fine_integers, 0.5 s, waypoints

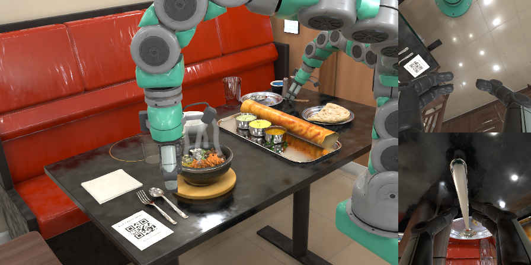R 946 -288 30, 36 28 -89, -59 81 1, 25, tips 0 -22 146, 12 21 147, -12 21 146. L 135 706 331, 0 0 -100, -90 44 0, 36, tips 0 27 129, 12 -26 131, -12 -26 130. Camera -463 977 711, 80 -44 -41, -51 -86 -7
94568,-28763,2996,-8308,25570,2161,2548,0,-2167,14558,1152,2087,14661,-1152,2094,14640,13471,70595,33072,-16542,26654,11,3566,0,2702,12920,1151,-2568,13058,-1152,-2580,13041

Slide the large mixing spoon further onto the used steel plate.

93083,-29246,6596,-8300,25563,2155,2585,0,-2205,14482,1152,2120,14715,-1151,2096,14617,13462,70604,33074,-16544,26653,11,3569,0,2697,12922,1151,-2577,13049,-1152,-2588,13033
